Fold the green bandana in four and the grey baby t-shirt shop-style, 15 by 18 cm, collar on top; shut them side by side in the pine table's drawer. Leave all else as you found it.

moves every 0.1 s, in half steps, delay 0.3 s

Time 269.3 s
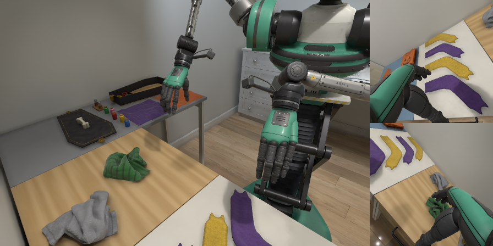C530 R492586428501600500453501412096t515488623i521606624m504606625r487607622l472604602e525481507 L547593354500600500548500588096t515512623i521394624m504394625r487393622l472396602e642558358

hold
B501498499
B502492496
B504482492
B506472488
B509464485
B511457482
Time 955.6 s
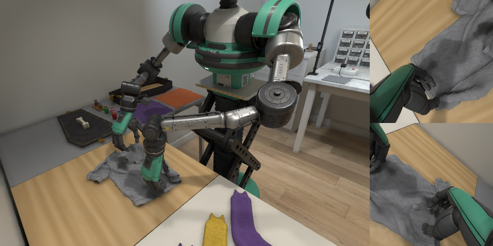C530 R439624420519598508437519425037t515521624i521573625m504573625r488573621l473575609e448579520 L473632384538583541564444553025t515473624i521433626m504433626r488433621l472431610e555563371

R446500453493496507500 L470488476479502521500
R443502453494496509500 L467490476479502521500
R447504454493498510500 L467494476480502523500
R453506457493498510500 L467494479482502521500
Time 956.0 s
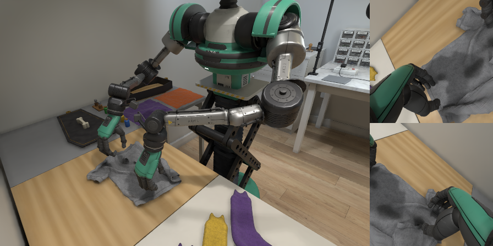C530 R428623410515599505437514423037t515521624i521573625m504573625r488574621l473575609e446579511 L467629380526592530572461558031t515476624i521431626m504430626r488430621l472428610e557562370

R460508464494498509500 L470496479482500521500e501500499
R464508468496498507500 L471500481483500520500
R470518474494500506500 L473512479487500516500
R473526476494500506500 L473524482490500513500
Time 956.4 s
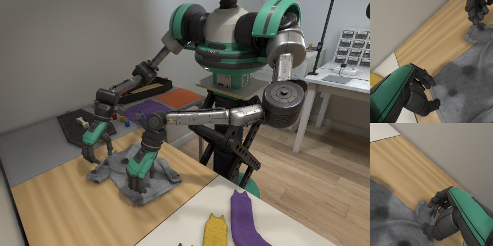C530 R417624400509600502438507422037t515521624i521573625m504573625r488574621l473575609e446577502 L460628374512598517577481561031t515476624i521430626m504430626r488430621l472428610e558562370

R481532482496500504500 L477530486493500510500
R487530487 L484532490493500507500
R494528494497500503500 L493528496496500504500
R497524500 L499524499
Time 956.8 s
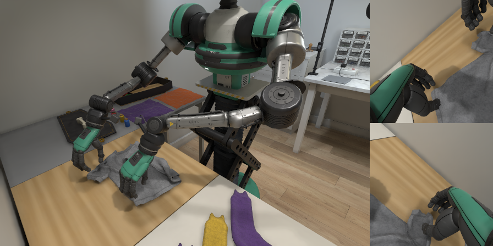C530 R411627394505600499439502421037t515521624i521573625m504573625r488574621l473575609e446577496 L454630370500600507578495562031t515476624i521430626m504430626r488430621l472428610e556564371

R501520501 L501518499
R500514500 L500514500
R500510500 L500512500
R500506500 L500508500
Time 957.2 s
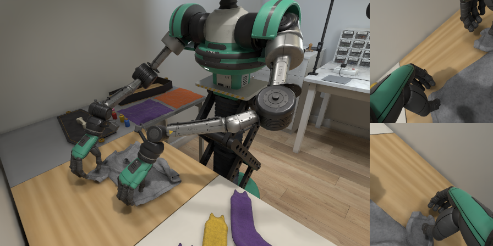C530 R409633393504600497439500421037t515521624i521573625m504573625r488574621l473575609e448578494 L451636368497600504579500562031t515476624i521430626m504430626r488430621l472428610e555566373

hold
hold
R500500500
hold
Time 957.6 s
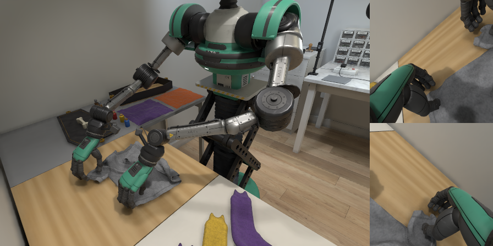C530 R409636392504600497439500421037t515521624i521573625m504573625r488574621l473575609e449578494 L451638368497600504579500562031t515476624i521430626m504430626r488430621l472428610e555567374

hold
R500500500t500498500i500502500m500501500r500501500l500501500 L501500501t500501500i500499500l500499500
R501502501 L501502501
R501506501t500499500l500501500 L503504500
R501510501 L503506500
R503512500e497496497 L503506500
R503510500 L503506500
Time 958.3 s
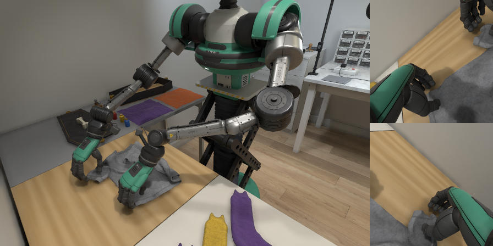C530 R409636392504600497439500421040t515520624i521574625m504574625r487575621l473576609e449578494 L451638368497600504579500562032t515477624i521430626m504430626r488430621l472427610e555568374

R500508500 L501504501
R500510500 L501506501
R500510500 L501506501
R500508500 L500506500
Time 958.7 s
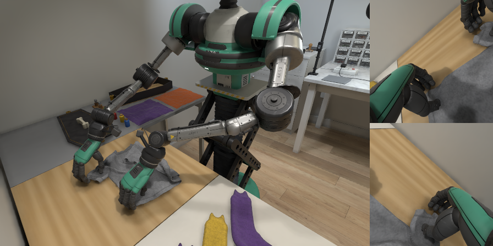C530 R409638392503600497439500421040t515519624i521575625m504574625r487575621l473576609e449578494 L452640368497600504579500562032t515477624i521430626m504430626r488430621l472427610e555568374

R500506500 L500504500
R500506500 L500506500
hold
R500504500
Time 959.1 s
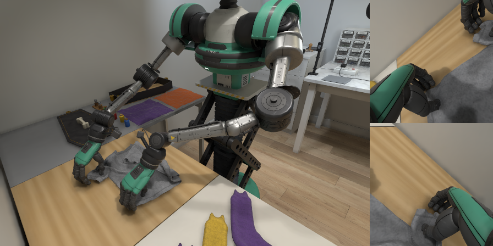C530 R409640392504600497439500421040t515519624i521575625m504574625r487575621l473576609e449578493 L452641368497600504579500562032t515477624i521430626m504430626r488430621l472427610e555568375

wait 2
R501504501t500501500r500496500l500497500 L503508500t501499500i500502500m500501500r500504500l500504500
R504506504t501505500i500498500m500499500r500495500l500495500 L504508501t501493499i500505499m500502499r500506500l500507500
Rt500502500i500499500m500498500r500499500l500498500 L506508503t501487497i500508498m500504498
R503506506t501504500i500496500m500495500r500496500l500496500 L506506503t501487497m500504499r500503500
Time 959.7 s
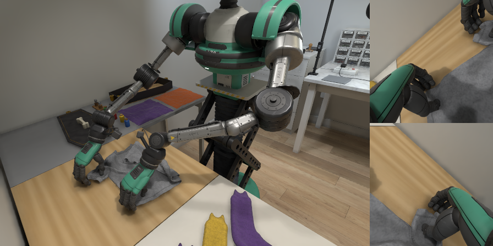C530 R409640392504600497439500421040t515519624i521575625m504574625r487575621l473576609e449578493 L452641369497600504579500562032t514477624i521430626m504430626r488430621l472427610e555568375

R503506506t501503500i500496500 L506506503t502486496i500507498m500504499r500502500l500502500
R504504507t501503500i500496500m500495500r500495500l500495500 Lt501489497i500506499m500504500r500502500
R504504507t500503500i500496500m500495500r500496500l500496500 L504504504t501492498i500505499m500504500r500502500l500502500
R504504507i500496500m500495500r500495500l500495500 Lt500495499i500504499m500504500r500503500l500503500
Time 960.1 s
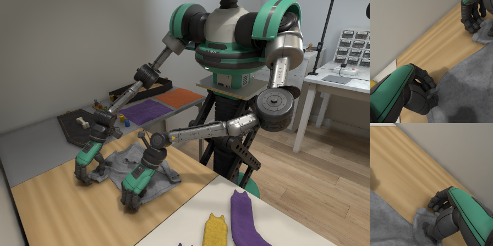C530 R410641393504600497439500421033t514523624i521572625m504571625r487570621l473572609e449579494 L453641369497600504579500562014t515465622i521437624m504434624r488436621l472434610e556569375

R504504504t500502501i500496500m500495500 L506502503t500495499i500504499m500504500r500504500l500504500
R504504504t500502501i500496500m500495500r500496500l500496500 L506502503i500505499
R503504506t500502501i500496500 Lt500495499m500503500r500503500l501502500
R503506506t501504500i500496500 L503502503t500494499i499506499m500503500l501502500
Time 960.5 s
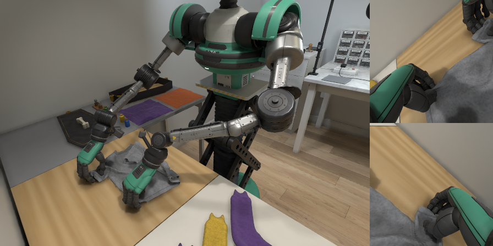C530 R411641394504600497439500421023t515528624i521567625m504565625r487564621l473566609e449579495 L453641370497600504579500562002t516457620i521442623m504439623r488439621l472437610e556569375

Rt501503499i500499500m500499500r500496500l500496500 Lt501494498i499507498r500502500
Rt501511497i500495499m500496499r500495500l500495500 Lt501493498i499508498m500504500r500503500l500503500
Rt502517494i500492497m500494498 Lt500494498
Rt502516495i500492497 Lt500495498i500507498
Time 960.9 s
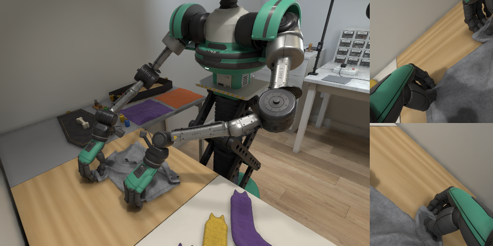C530 R411640395504600497439500421014t515532624i521562625m504560625r487560621l473562609e449579496 L454641370497600504579500562000t516456621i521442624m504441624r488442622l473440610e557569374

Rt501508497r500498500l500499500 Lt500497499i500506498r500502500l500502500
Rt501504499i499497500l500499500 Lt500500501i500504499m500501500
R501500501t501505499
Rt501509497i499494498m501497499r500499500l500499500 L503504503t501493497i500507498m500503499
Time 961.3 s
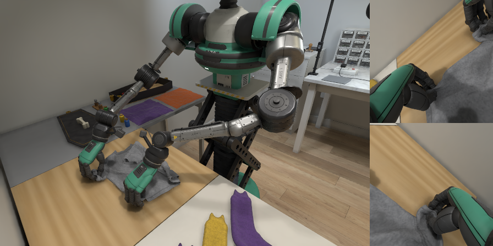C530 R411641395504600497439500421000t516543621i521558624m504556624r487556621l473558609e449580496 L454641370497600504579500562000t516457621i521442625m504442624r488446622l472443610e557569374

Rt501510496i500492497m501496499r500498500l500498500 L506504503t501488495i500510497m500505499r500501500l500501499
Rt501511496m500495499
Ll500501500
Rl500499500 Lt501490496r500501500
Ri499491497r500499500l500499500 Lt501488496l500501500
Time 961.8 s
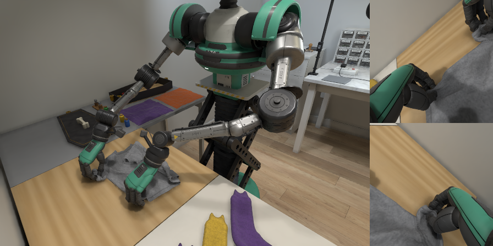C530 R411641395504600497439500421000t516543622i521558624m504556624r487554622l473556609e449580497 L454641370497600504579500562000t516457622i521443625m504444624r488447622l472445609e557569374

Rm501495498 Lt501488495i499510496r500501500
R501502501l500499500 Lt501487495m500504498
Rt501511495 Lr500501500l500501500
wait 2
Lm501504499
R500500500 L500502500500500500500
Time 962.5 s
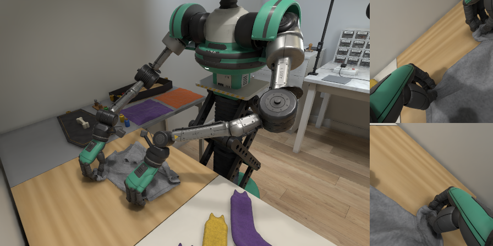C530 R412641395503600497439499421000t516543622i520558624m504555624r487552621l473554609e449580497 L455641370497600504579500562000t516457622i522443625m503444624r488448622l472447609e558569374

R499494501497500500500 L500498500499500501500
R499488501496500501500 L500492500497500503500
R499480501494500503500 L500486500497500506500i499511496e507494493
R501474501493500504500 L501482501494500509500m500504498e511494491
R504470504490500507500 L503482503492500511500
R509470508490502510500 L506486506489500514500
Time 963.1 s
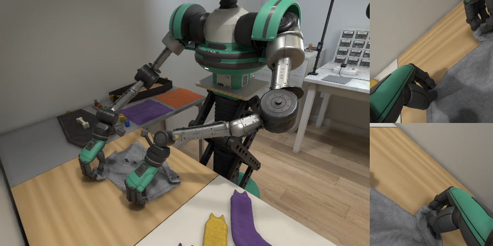C530 R411640396503600495439498421000t516543622i520557624m504555625r487552621l473554609e449580498 L455640370495600503579502562000t517457622i522443625m504445625r488449622l472447609e558569374

R513470513487502510500 L507486507487500516500i498511496
R514472514487502510500 L510488507487500516500
R514476517487502510500 L510490507487500516500
R517478517489502509500 L510492507489500514500t501487495
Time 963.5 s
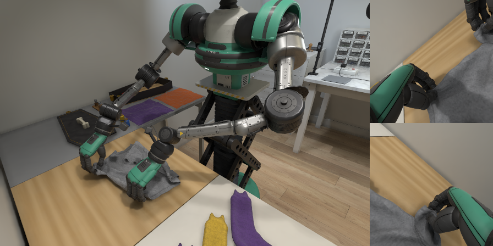C530 R412634396497599489438490422000t516543622i520557624m504555625r487552621l473554609e449581503 L455637371487599497578512561000t517457622i522443625m504445625r488449622l472447609e561569373

R519478518489502509500 L510494507489500514500
R519478518489500509500 L510494507489500514500r500501500
R521482521489500509500 L509496508490500513500
R520486522492502509500 L511498508489500511500l500501500
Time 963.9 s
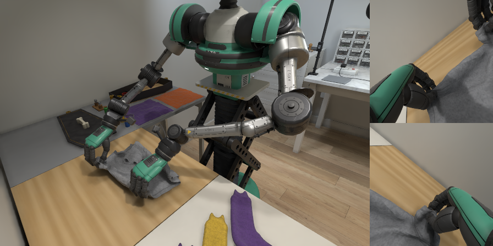C530 R415629400491598480438479424000t516543622i520557624m504555625r487552621l473554609e450583511 L457635372477597489576525560000t516457622i521443625m504445624r488449622l472447609e567571373

R523492522492502509500 L510498510489500511500
R523498522489500509500 L510500510489500514500i500512496
R524502524489500509500 L510502510489500514500
R524504524490502507500 L511504508489500514500
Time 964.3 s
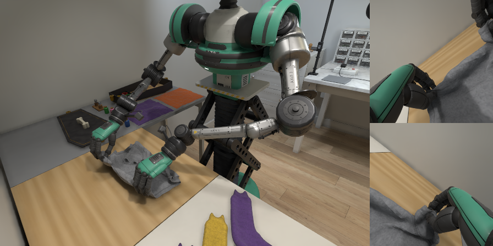C530 R419625403484595474439470427000t516543622i520557624m504555625r487552621l473554609e453584518 L458634373468593481573536558000t516457622i521443625m504445625r488450622l472448609e571574375

R526504522492502509500 L511502508490500513500t501486494m500505498e514508508
R524506524492502509500 L511502508490500513500e513508507
R526508522490500510500 L510502510489500514500e511510508
R523510522490500507500e529508531 L510506510489500514500
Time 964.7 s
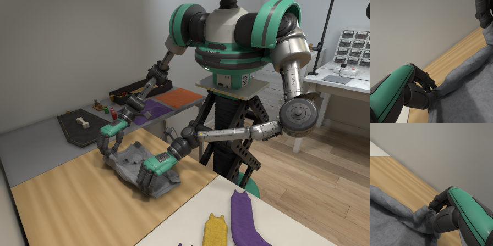C530 R423625408479592467440461430000t516543622i520557624m504555625r487552621l473554609e458587526 L460634375459588474569548555000t516457622i522444626m504445624r488450622l472448609e575577377

R523508520492500506500e527506527 L510504510490500513500
R521512521493502507500e530508524 L509504508492500511500
R521516521493502507500e536512521 L509508508492500509500
R520518520494502506500 L507508507492500509500
